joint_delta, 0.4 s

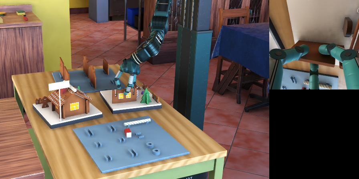R joints -56 44 41 -53 -80 -78, 493 397 82, 28 4 -96, -79 57 -20, 24, tips 0 -20 153, 17 10 153, -18 11 153. Torso joints 716. Base. Camera 1156 2061 783, -37 -86 -36, -92 39 2

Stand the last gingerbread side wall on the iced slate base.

R498473619513422426502t500499500i501501500m499500500 B500500500
